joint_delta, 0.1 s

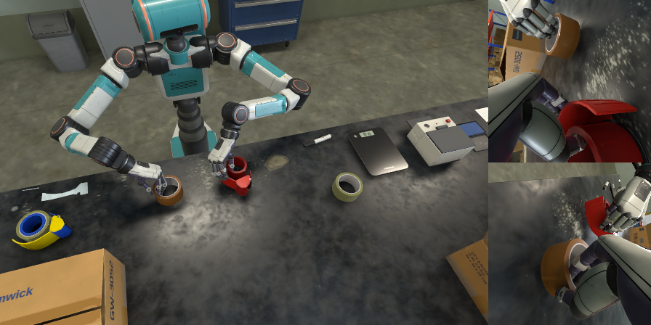R joints 65 50 -40 105 90 -79 -64, 562 -173 56, 44 0 -90, -16 98 -7, 4, tips 17 35 122, 23 56 121, 4 53 123, -12 59 118, -28 53 107. L joints 79 46 -65 121 55 -69 -7, 555 75 59, 49 19 -85, -35 94 1, 28, tips 17 -23 122, 20 -67 123, 3 -65 123, -12 -62 120, -28 -60 108. Torso joints 283. Camera 1098 -22 946, -54 16 -83, 26 97 2

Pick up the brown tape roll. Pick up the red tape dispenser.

R479528507536516494487496t505546468i497481492m501482489r500496499 L493460485518410435615485t502452473i500533488m502515494r501507498l500500500
